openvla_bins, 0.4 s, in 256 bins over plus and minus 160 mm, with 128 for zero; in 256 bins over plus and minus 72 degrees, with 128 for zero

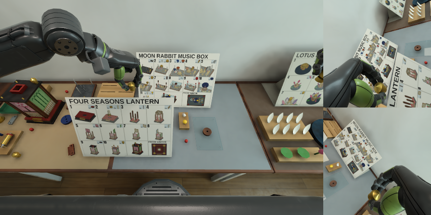R 395 -82 332, 0 57 82, -40 -75 52, 18, tips 15 28 124, 23 61 125, 6 61 126, -10 43 56, -22 42 51. L -100 -77 463, 0 58 82, -77 53 -37, 18, tips 15 -27 124, 24 -61 125, 7 -60 125, -10 -43 56, -22 -42 51. Base. Head 0 55. Camera 681, 0 -57 -82

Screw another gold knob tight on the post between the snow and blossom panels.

127 128 128 128 128 128 8 129 128 128 129 129 129 127 127 127 128 128 128 128 128 128 127 128 128 128 128 128 8 128 128 128 128 128 128 128 128 128 128 128 128 128 128 128 134 162 128 128 128
